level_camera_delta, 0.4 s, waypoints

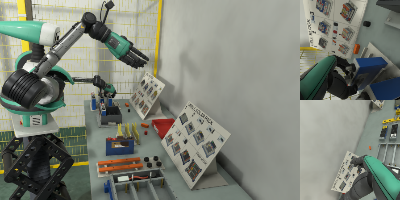R -40 131 969, 63 36 69, 56 41 -72, 96, tips 15 -12 123, 21 106 124, 4 106 125, -13 107 122, -28 104 102. L -286 608 1796, -18 76 63, -96 0 -28, 32, tips 15 -22 124, 24 -69 125, 6 -69 125, -10 -40 66, -21 -39 60. Base. Camera 700, 2 33 95, 100 -7 0

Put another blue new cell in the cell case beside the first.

R500500500 L500503500500500500489t500494500i499503500m500504500r500499499l500500500
